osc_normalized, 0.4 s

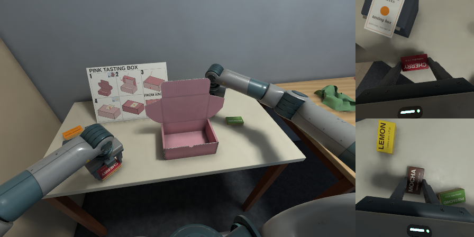R 766 -10 24, 17 -9 -98, -45 -89 0, 49. L 450 516 26, 22 20 -96, 67 -74 0, 89. Base. Camera 66 269 624, 73 -9 -68, -13 -99 -1

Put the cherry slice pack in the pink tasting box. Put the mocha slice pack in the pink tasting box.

[-0.230, -0.219, 0.416, -0.013, -0.049, 0.316, 0.30, 0.148, -0.454, 0.287, -0.009, 0.001, -0.276, -0.34, 0.000, 0.000, 0.000]
